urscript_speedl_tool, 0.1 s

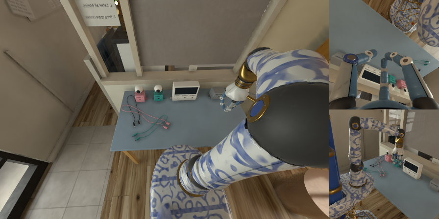R 313 442 343, 1 100 -2, -99 1 -10, 15, tips 0 -27 147, 8 5 147, -8 5 147. Base. Camera 787, 0 80 60, 100 0 0

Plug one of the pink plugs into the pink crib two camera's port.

speedl(in_tool([-0.089, 0.159, 0.134, 0.18, 0.30, -0.35]), a=5)
rq_move(233)
set_thumb([0.000, 0.000, 0.000])
set_index([0.000, 0.000, 0.000])
set_middle([0.000, 0.000, 0.000])
set_base([0.000, 0.000, 0.00])
